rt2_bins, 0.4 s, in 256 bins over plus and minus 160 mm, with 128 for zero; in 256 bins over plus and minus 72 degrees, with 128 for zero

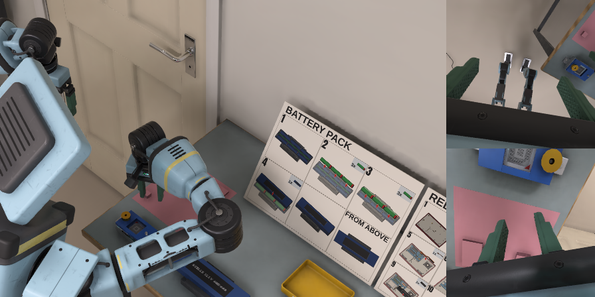R 476 -203 928, 0 0 -100, -19 98 0, 38. L 466 60 1154, 0 0 -100, 0 -100 0, 110. Base. Camera -590 -871 2437, 63 27 -73, 42 -91 2

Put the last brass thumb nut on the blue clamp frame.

0 151 116 129 128 128 157 167 128 128 128 128 128 128 0 128 128 128
